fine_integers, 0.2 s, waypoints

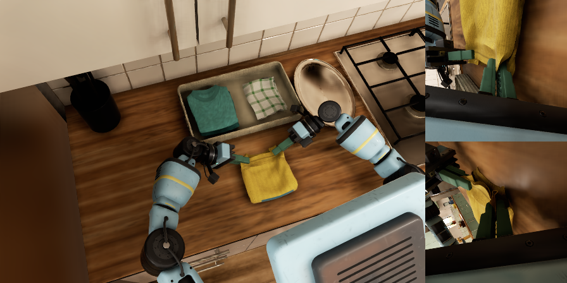R 615 -50 934, -21 84 -50, 16 -48 -86, 4. L 612 64 935, -20 -84 -50, 16 47 -87, 4. Base. Camera 262 283 1944, 40 -12 -91, -28 -96 1
61512,-5035,93364,-20784,-3023,1227,429,61217,6412,93542,-3735,-26112,15219,436,0,0,0

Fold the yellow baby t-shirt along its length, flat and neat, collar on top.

61409,-4999,93057,-20785,-3004,1239,167,61219,6408,93221,-3696,-26107,15214,188,-22,0,0
